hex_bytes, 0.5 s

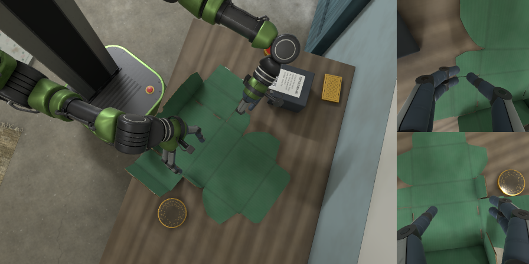R -36 824 110, 32 89 -32, -64 -5 -77, 97, tips 0 -57 146, 12 56 147, -12 57 147. L 143 873 263, -12 97 -22, -66 -24 -71, 13, tips 0 15 145, 12 -14 147, -12 -15 147. Base. Camera 929, -1 98 21, 100 1 0

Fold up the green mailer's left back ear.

62973FA3C7DD88A7FF3778008008008008008008008008007F777A8748017C084AE6F800800800800800800800800800800800800
